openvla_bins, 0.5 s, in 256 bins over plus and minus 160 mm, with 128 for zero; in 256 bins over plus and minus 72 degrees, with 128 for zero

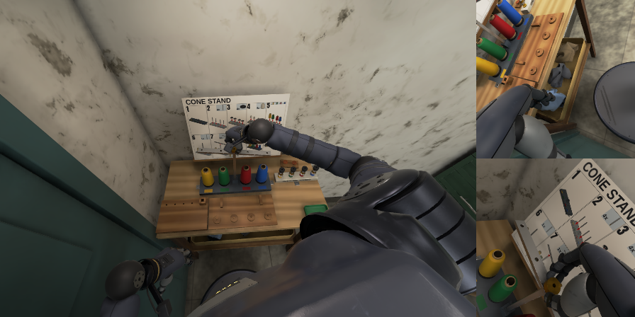R -17 -39 723, -5 55 84, -59 -70 42, 18, tips 13 28 124, 25 61 125, 6 63 126, -10 43 56, -22 42 51. L -199 375 573, -14 78 61, -58 43 -69, 96, tips 15 12 123, 21 -106 124, 4 -106 125, -13 -107 122, -28 -104 102. Base. Head -33 52. Camera 824, 0 -61 -79

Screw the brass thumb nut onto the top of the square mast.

128 128 128 126 145 155 10 129 128 128 128 128 128 128 128 128 128 128 128 128 128 128 128 128 128 128 128 128 255 128 128 128 128 128 128 128 128 128 128 128 128 128 128 128 128 128 128 128 128
